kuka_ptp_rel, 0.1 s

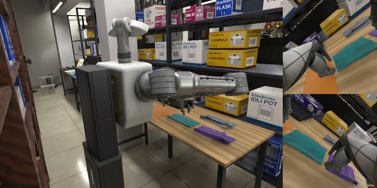R joints 79 30 -95 129 34 -96 120, 509 37 123, 5 0 -100, 100 0 5, 16, tips 15 28 134, 16 74 135, 7 47 80, -11 43 71. L joints 52 76 -82 143 19 -73 95, 511 246 124, 6 0 -100, -100 0 -6, 16, tips 15 -28 134, 16 -73 135, 7 -47 80, -11 -43 71. Torso joints 729. Base. Camera -339 -766 597, 51 82 -28, 84 -54 -6

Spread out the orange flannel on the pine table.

R: PTP_REL {A1 0.07, A2 -0.24, A3 0.03, A4 -0.19, A5 0.14, A6 -0.08, A7 -0.01}
R: GRIP(15.6)
L: PTP_REL {A1 -0.15, A2 0.24, A3 0.03, A4 -0.08, A5 -0.08, A6 0.39, A7 -0.03}
L: GRIP(15.5)
SET_base({forward 0.0, left 3.4, turn_left 0.02})
